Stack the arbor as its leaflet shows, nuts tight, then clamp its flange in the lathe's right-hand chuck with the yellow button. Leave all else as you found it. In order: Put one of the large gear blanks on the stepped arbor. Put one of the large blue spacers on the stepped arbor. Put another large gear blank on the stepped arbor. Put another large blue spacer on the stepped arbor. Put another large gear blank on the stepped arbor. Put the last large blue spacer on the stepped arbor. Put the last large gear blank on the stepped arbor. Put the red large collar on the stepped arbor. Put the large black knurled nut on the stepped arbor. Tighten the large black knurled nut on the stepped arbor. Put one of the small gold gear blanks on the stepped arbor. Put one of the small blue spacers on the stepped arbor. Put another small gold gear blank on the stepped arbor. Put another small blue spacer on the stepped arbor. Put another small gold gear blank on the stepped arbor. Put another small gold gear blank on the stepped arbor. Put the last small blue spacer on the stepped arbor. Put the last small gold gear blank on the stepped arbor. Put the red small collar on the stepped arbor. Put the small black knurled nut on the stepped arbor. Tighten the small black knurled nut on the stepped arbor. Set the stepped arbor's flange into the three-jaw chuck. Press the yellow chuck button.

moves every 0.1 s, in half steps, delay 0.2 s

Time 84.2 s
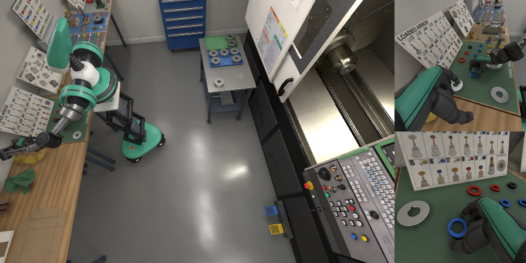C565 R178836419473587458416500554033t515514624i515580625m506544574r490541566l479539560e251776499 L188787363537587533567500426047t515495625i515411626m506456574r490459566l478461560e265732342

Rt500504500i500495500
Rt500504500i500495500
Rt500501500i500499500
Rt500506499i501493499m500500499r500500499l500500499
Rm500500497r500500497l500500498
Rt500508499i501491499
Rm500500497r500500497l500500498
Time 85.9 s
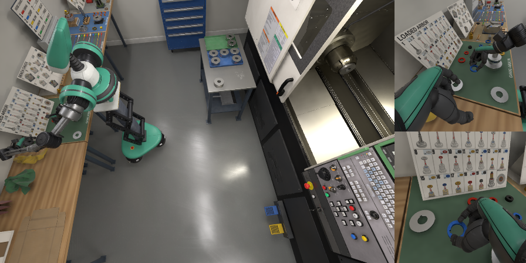C565 R178818419478587455410500545018t515523624i515568625m506544565r490542558l478541553e249776505 L188787363537587534567500426047t515495625i515411626m506456574r490459566l478461560e265732342

R502442531500440500500t501516496i502485496e473468589
R503458537500434500500t501518496i502483495e474462592
R505466539498432500500e473454587
R505466539498432500500
R505468537498432500500
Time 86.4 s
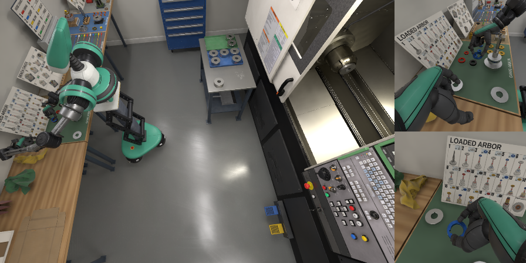C565 R180802424499587451400500502019t515523624i516568625m506545563r490543556l478542551e241769525 L188787363537587534567500426047t515495625i515411626m506456574r490459566l478461560e265732342

R505466537500434500500
R503468537500434500500
R503468537498434500500
R503468537498432500500
R505466537498432500500
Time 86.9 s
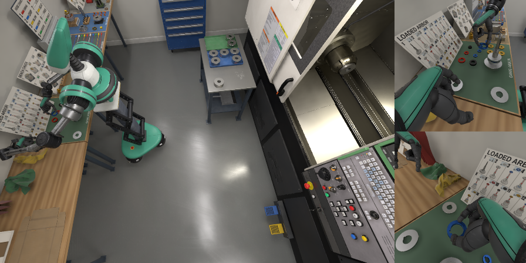C565 R183794434527587459416501445018t515523624i516568625m506545563r490543556l478542551e234755540 L188787363537587533567500426047t515495625i515411626m506456574r490459566l478461560e265732342

R506466533498432498500
R508468533500432498500
R510468532500434500500
R508470529500438500500
R507474525500448498500
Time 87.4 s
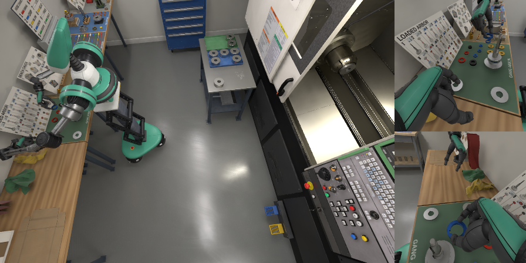C565 R185786444546587481462500408018t515523624i516568625m506545563r490543556l478542551e229749536 L188787363537587533567500426047t515495625i515411626m506456574r490459566l478461560e265732342

R506482519500462498500
R505490511502478498500
R501496504502490500500t502514496i502485496
Rt501508498i501491498l500500499
Rt501506498i501494498
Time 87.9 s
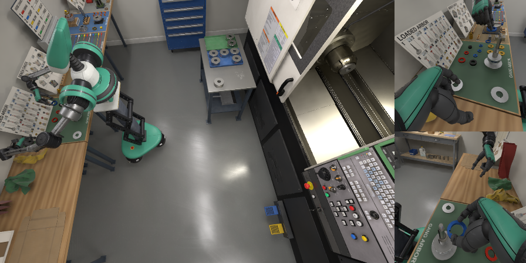C565 R187780450550587501501500400018t515523624i516568625m506545563r490543556l478542551e224745527 L188787363537587533567500426047t515495625i515411626m506456574r490459566l478461560e265732342

hold
R508500499
R522498499i500494499
R539498497
R551500496
R549508496498500498500
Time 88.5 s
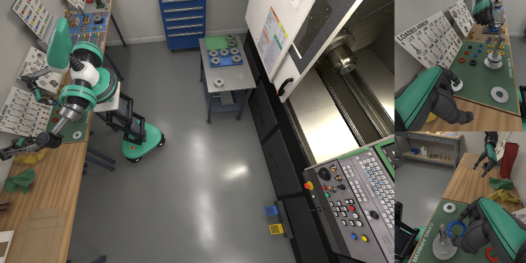C565 R189780450550587501502500400019t515523624i516568625m506545563r490543556l478542550e224745528 L188787363537587534567500426047t515495625i515411626m506456574r490459566l478461560e265732342

R534522498
R518542498
R506562499
R502572498e509518493
R500572500
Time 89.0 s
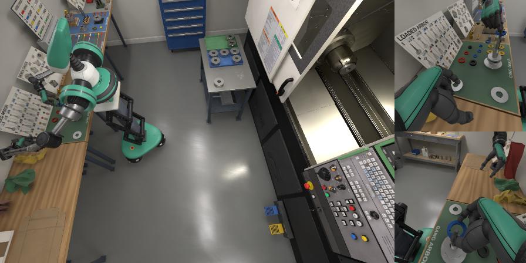C565 R199784449550586501502500400019t515523624i515569625m506545563r490543556l478542550e228749534 L188787363537587533567500426047t515495625i515411626m506456574r490459566l478461560e265732342

R502560500t501507499i501492498
R502544500i501493498
R500526500
Rt500507499
hold
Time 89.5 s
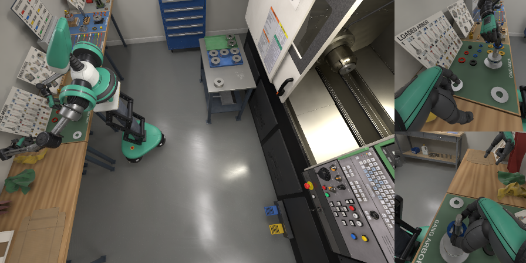C565 R199800449551586501502500400019t515523624i516568625m506545563r490543556l478542550e230754531 L188787363537587533567500426047t515495625i515411626m506456574r490459566l478461560e265732342

hold
hold
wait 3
R500500502
R500506502
R500510500
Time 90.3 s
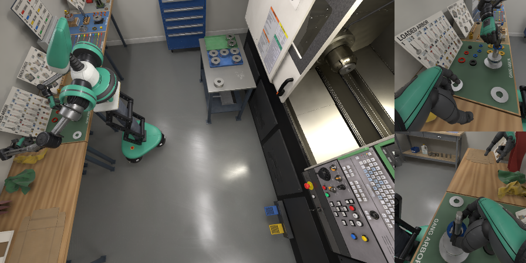C565 R199802449551586501502500400019t515522624i516568625m506545563r490543556l478542550e230755531 L188787363537587533567500426047t515495625i515411626m506456574r490459566l478461560e265732342

R502510498
R500510500
R500512500
R500512500
R502510500
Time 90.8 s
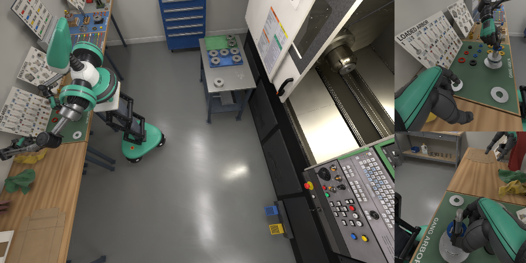C565 R199804449551586501502500400019t515522624i516568625m506545563r490543556l478542550e231755530 L188787363537587533567500426047t515495625i515411626m506456574r490459566l478461560e265732342

R502510500500500502500
R500510500
R500512500
R500512500
R502510500
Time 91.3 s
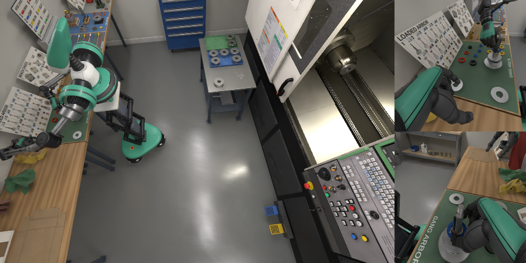C565 R199807449550587501502500400019t515522624i516568625m506545563r490543556l478542550e231756530 L188787363537587533567500426047t515495625i515411626m506456574r490459566l478461560e265732342

R500510500
R500512500502500500500
R500510500
R500510502
R502512502
